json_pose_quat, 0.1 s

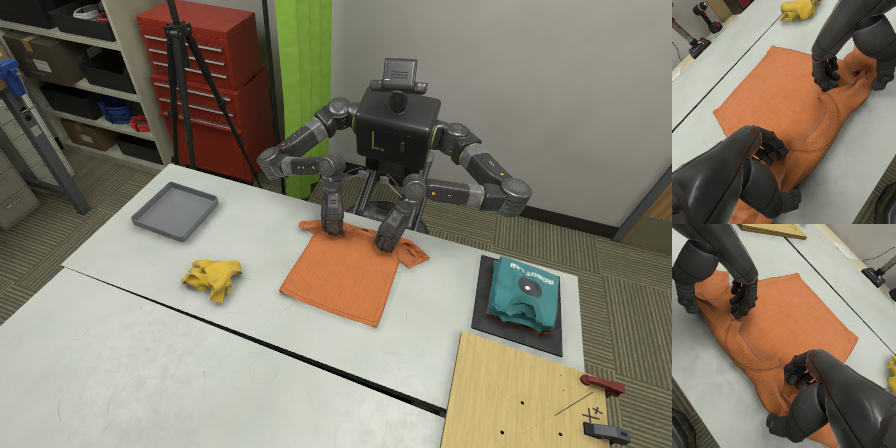R 485 -74 28, -22 0 -98, 92 34 -21, 51, tips 15 14 124, 21 80 125, 4 80 125, -13 80 121, -27 82 109. L 486 102 28, -22 0 -98, -92 33 21, 50, tips 15 -14 124, 21 -80 125, 4 -80 125, -13 -80 122, -28 -82 109. Base. Camera 1369 230 1026, -64 -23 -73, -36 93 2
{"right": {"position": [0.485, -0.074, 0.028], "rotation": [0.091, -0.571, -0.814, 0.064], "gripper": 0.051, "thumb": [0.015, 0.014, 0.124], "index": [0.021, 0.080, 0.125], "middle": [0.004, 0.080, 0.125], "ring": [-0.013, 0.080, 0.121], "little": [-0.027, 0.082, 0.109]}, "left": {"position": [0.486, 0.102, 0.028], "rotation": [0.092, 0.574, -0.811, -0.064], "gripper": 0.050, "thumb": [0.015, -0.014, 0.124], "index": [0.021, -0.080, 0.125], "middle": [0.004, -0.080, 0.125], "ring": [-0.013, -0.080, 0.122], "little": [-0.028, -0.082, 0.109]}, "base": [0.000, 0.000, 0.000]}

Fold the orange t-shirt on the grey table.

{"right": {"position": [0.477, -0.073, 0.028], "rotation": [0.093, -0.568, -0.815, 0.066], "middle": [0.004, 0.079, 0.125]}, "left": {"position": [0.478, 0.100, 0.028], "rotation": [0.093, 0.570, -0.814, -0.067], "gripper": 0.051, "thumb": [0.015, -0.013, 0.124], "middle": [0.004, -0.079, 0.125]}}
